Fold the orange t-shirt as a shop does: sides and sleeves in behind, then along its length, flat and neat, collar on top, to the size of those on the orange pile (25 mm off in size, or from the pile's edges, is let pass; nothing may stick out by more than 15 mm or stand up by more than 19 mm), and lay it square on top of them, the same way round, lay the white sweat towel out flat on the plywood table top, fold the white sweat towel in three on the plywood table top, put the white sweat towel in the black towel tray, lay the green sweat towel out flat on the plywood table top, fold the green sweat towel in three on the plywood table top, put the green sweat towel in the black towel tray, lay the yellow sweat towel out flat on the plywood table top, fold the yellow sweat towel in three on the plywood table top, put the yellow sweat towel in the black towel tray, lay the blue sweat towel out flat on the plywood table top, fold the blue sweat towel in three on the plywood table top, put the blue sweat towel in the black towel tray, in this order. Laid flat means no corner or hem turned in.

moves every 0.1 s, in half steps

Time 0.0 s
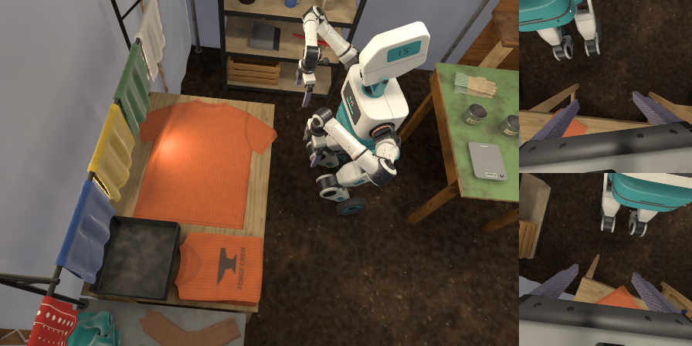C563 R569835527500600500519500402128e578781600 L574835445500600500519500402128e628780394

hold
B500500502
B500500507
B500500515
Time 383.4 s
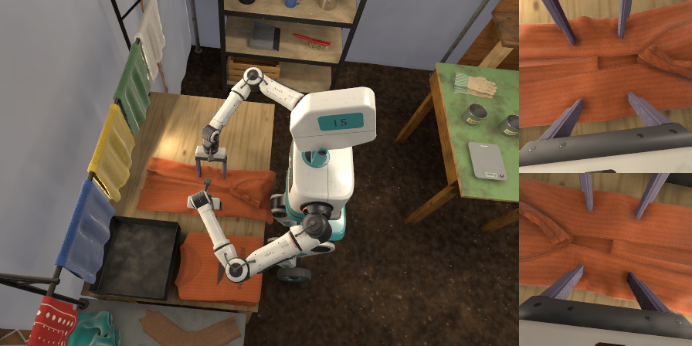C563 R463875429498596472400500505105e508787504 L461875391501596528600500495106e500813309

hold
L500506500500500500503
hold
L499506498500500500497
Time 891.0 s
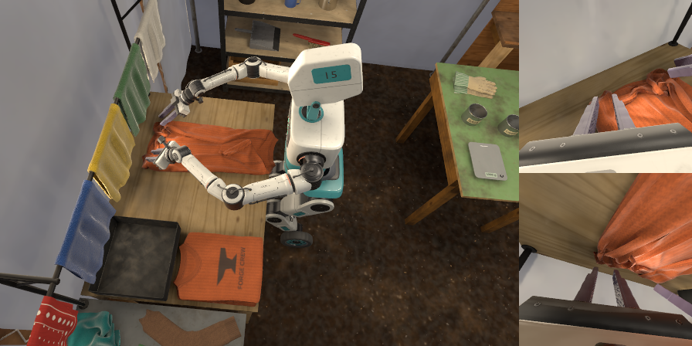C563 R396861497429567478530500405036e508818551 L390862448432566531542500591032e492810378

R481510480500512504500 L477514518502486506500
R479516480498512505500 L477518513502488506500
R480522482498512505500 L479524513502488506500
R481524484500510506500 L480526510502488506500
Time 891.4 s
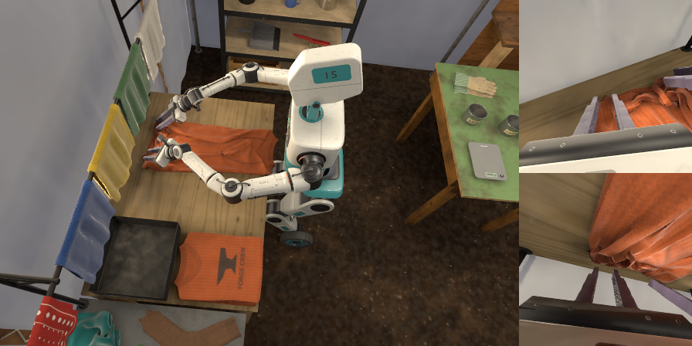C563 R391864493425564483521500402033e506820544 L385866451426563525533500594032e491813386

R481524490500508504500 L482524509502492506500
R483524494500506504500 L484522509501494504500
R485524495499504503500 L485520506
R488522496 L487518505
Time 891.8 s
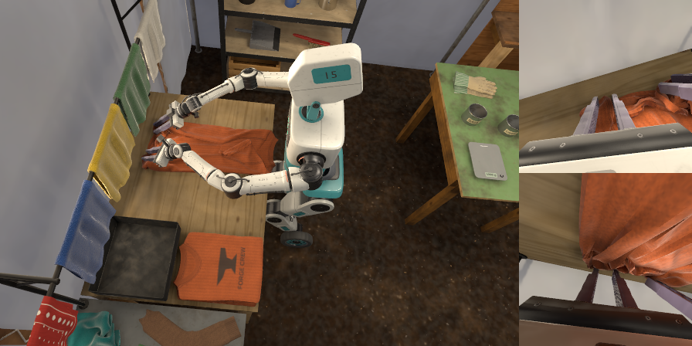C563 R388869491423562487517500401033e504823538 L381871453424561522528500596032e491817392

R488518498 L489516504
R491516499 L491512504500500500497
R494510500 L493506503500500500508
R498504501
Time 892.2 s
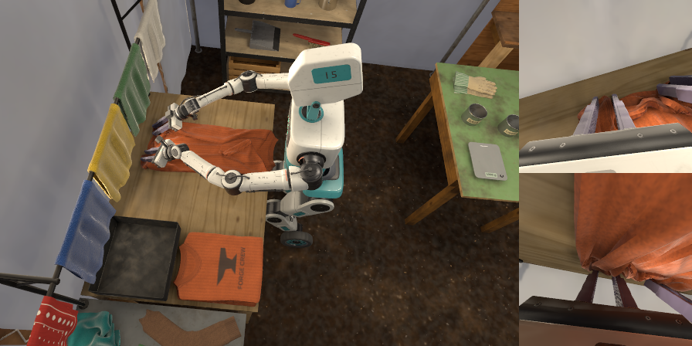C563 R386872491423562487517500401033e504824535 L379873454424561522528500596032e491818396

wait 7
L500502500
hold
hold
hold
R499492496
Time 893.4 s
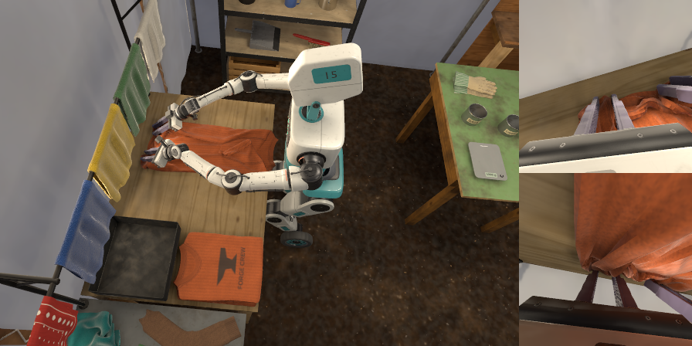C563 R386872491423562487517500401033e504824535 L379873454424561522528500596030e491818396

R498486494500500500503
R497488486
R497494482
R496502484
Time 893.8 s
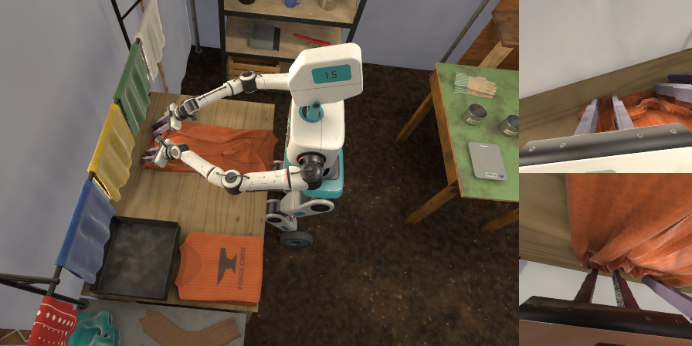C563 R385870488423562487517500401036e503823533 L379873454424561522528500596030e491818396

R494510490 L500502500
R496516495
R497518499
hold
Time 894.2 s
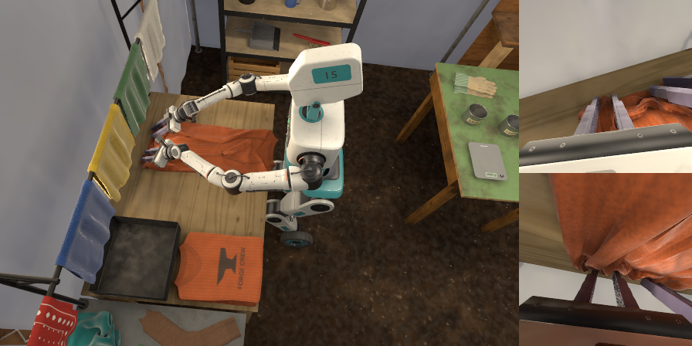C563 R384873487422562487517500401036e503824530 L379873454424560522528500596030e491818396

hold
hold
R501504502502500499494 L500502500500500500495
R499504503
R499504503500500500490 L499502503500500500490
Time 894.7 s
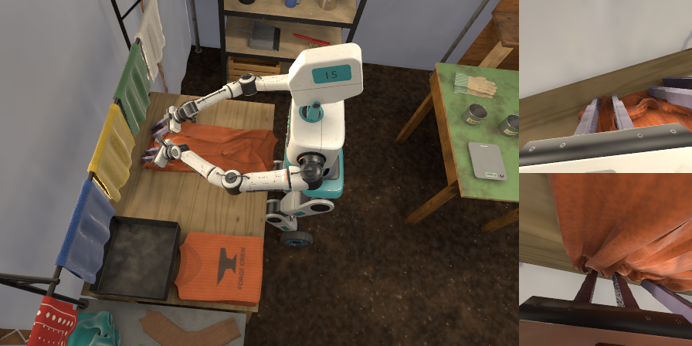C563 R384873487422562487517500401036e503824530 L379873454423560522528500596030e491818396

R499504503
R498504505500500500490 L499502503500500500490
L499502503500500500494
R498504505 L500502504500500500490
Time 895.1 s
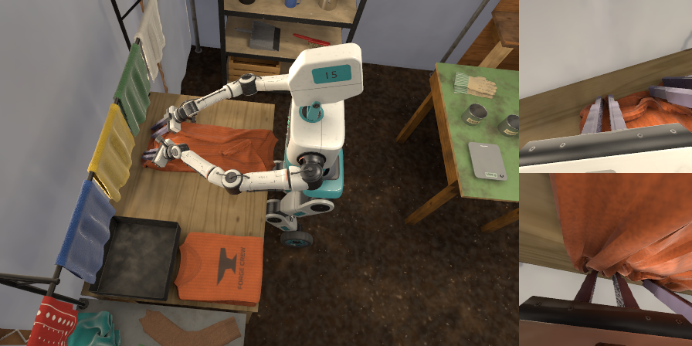C563 R384873487422561486517500401036e503824530 L379873455423560522528500596015e491818397

hold
R500502504502500499490 L499502503499500498497
R500504504502500499490
R498504505500500500490 L499502503500500500500
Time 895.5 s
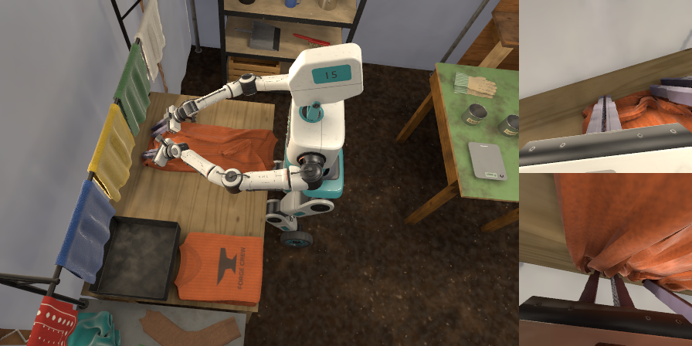C563 R384873488422561487517500401026e503824531 L379873455424561522528500596004e491818398

L499502503
R498504505 L500502504
R499502503501500497492
R499502503501502497492
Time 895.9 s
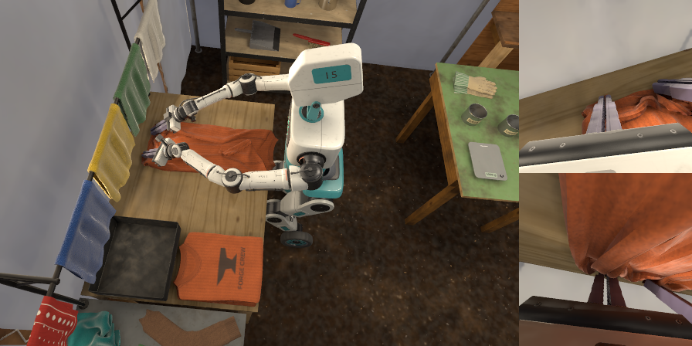C563 R384873488422562487517500401007e503824531 L379873456423560522528500596004e491818398

R500504500500502500495 L498502501
hold
hold
hold
hold
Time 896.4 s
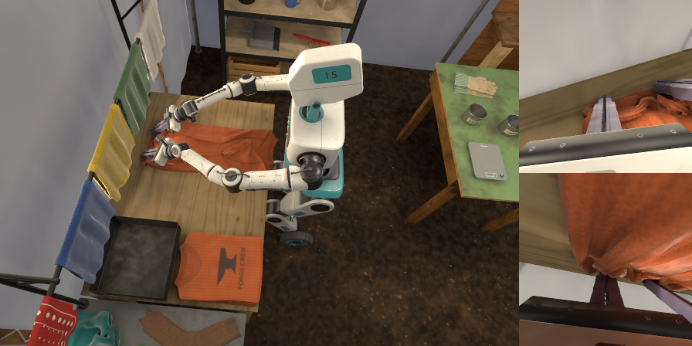C563 R384873488422561487516500401003e503824531 L379873456423560522528500596004e491818398

R500498504 L499498498
R501492508501498497500 L500494496499500498500
R500486511 L501490493499502498500
R499482513499498498500 L501488491501502497500
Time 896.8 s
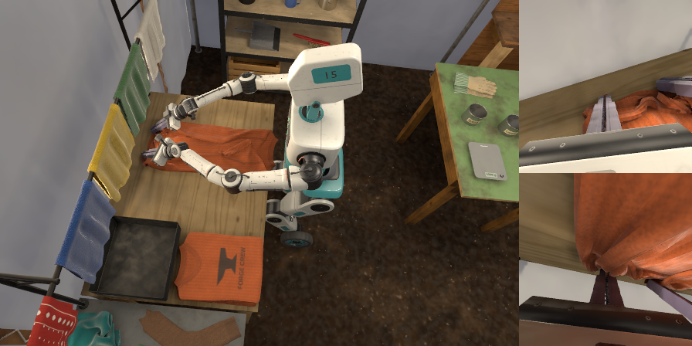C563 R384871490423562487517500402003e503823532 L379872455424561523529500596004e491817397

R500480515499498498500 L502486488500502496500
R500480515 L503486490
R499480513501498497500e501482513 L501486493499502498500
R500480515e499482513 L501488491499502498500
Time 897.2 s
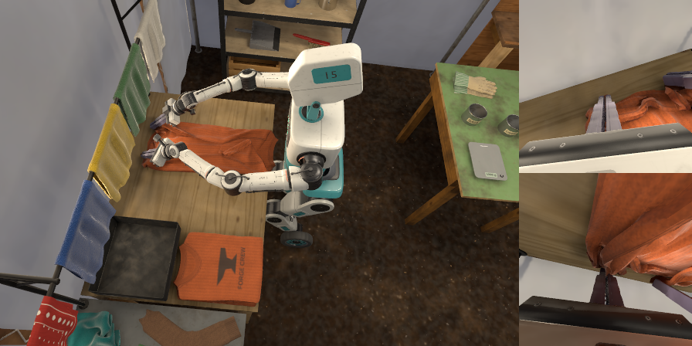C563 R384867494424563485519500402003e503821535 L380869453426563524530500595004e490815394

R500480517501498497500 L503486490499502496500
R501484513 L503486492
R498484512499498498500 L501488493499502498500
R500488511 L501494493e499488492
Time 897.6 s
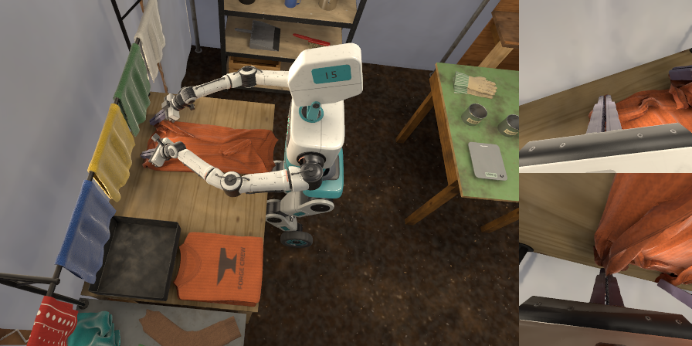C563 R384863496425565484520500402003e503818537 L380866451427564524531500595004e490814392

hold
L500498500
hold
hold
R500500500 L500500500
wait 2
R501500502
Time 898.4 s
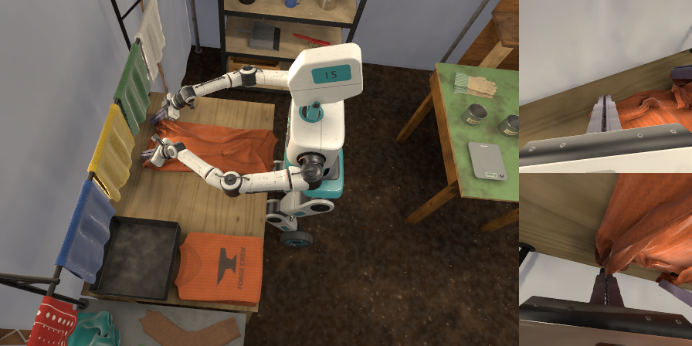C563 R384863497425565484520500402003e503818538 L380866451427564524531500595004e490812392

hold
hold
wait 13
R500492506499500498500 L500492496501502497500
R503484512497498497500 L501482491503502497500
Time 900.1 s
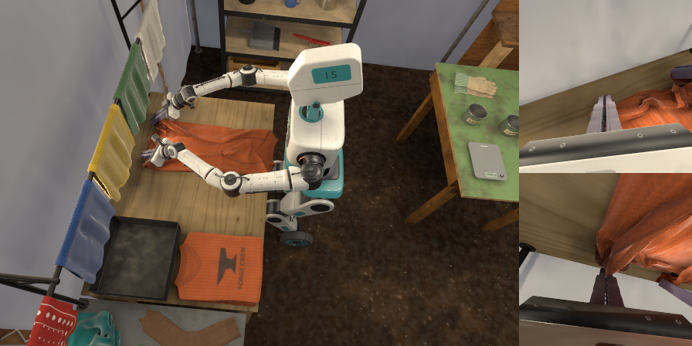C563 R384863497426565484521500402003e503818539 L380866451428565525532499595004e490812391

R502480516495498498500 L501476487505502496500
R503480518494498496500 L504476488504504494500
R506480519496498495500 L504476483504504494500
R506480521496498495500 L504476483506504493500
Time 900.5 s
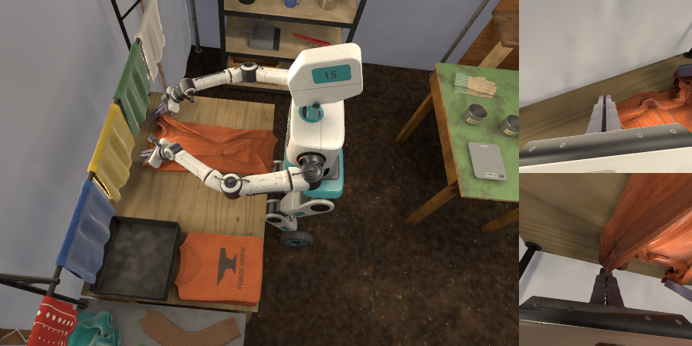C563 R385858501428566480522495403003e504816542 L381860448431567528534495594004e490810387

R507480523493498494500 L503478481506504493500
R506484526491498495500 L503482480506506493500
R506488526491498495500 L504488477506506493500
R509494529493498494500 L505492474508504493500
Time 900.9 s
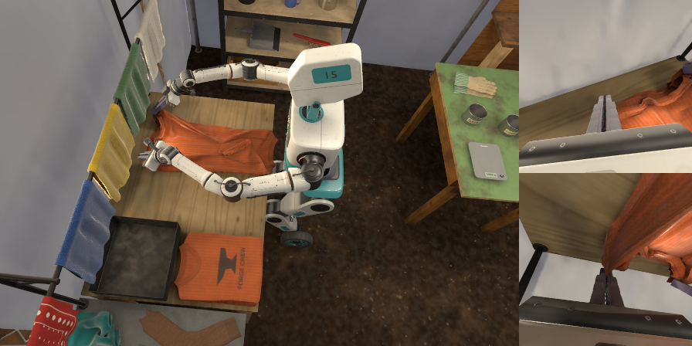C563 R386855507431568476523489403003e505814545 L381856443435568534537489592004e491808383

R509496529491498495500 L507496474510504494500
R510502530490498496500 L506500472510504494500
R511508532490498497500 L506506472511502496500
R512512534490498497500 L505508470511502496500
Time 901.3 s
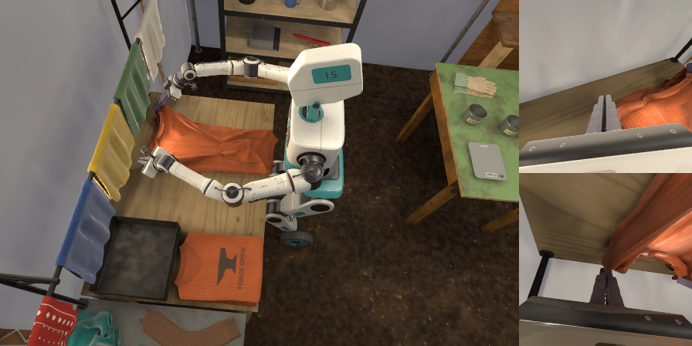C563 R389855513433568470524482405003e507816550 L383856437439568541538480590004e492810378

R513514533490496497500 L506512467511502496500
R513516532490496497500 L506514467511502496500
R512516530490498497500 L507514469511504496500
R513516527490498497500 L507514474510504494500
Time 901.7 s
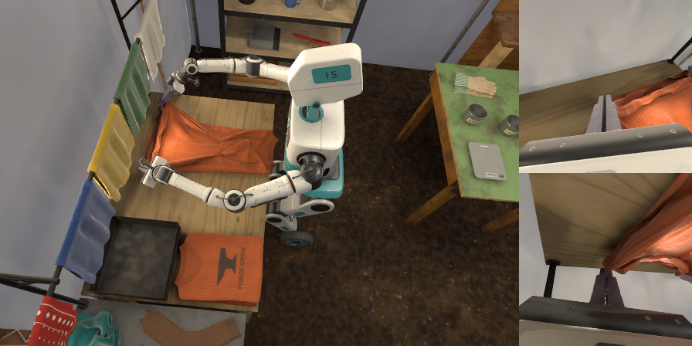C563 R391858520435567464526475407003e509818554 L384859430443567548539471587004e494814373

R510516526490498497500 L505514476510502494500
R510520524492498497500 L506516478511502496500
R511520522492498497500 L506518478509502496500
R510518520493498499500 L506518483509502496500
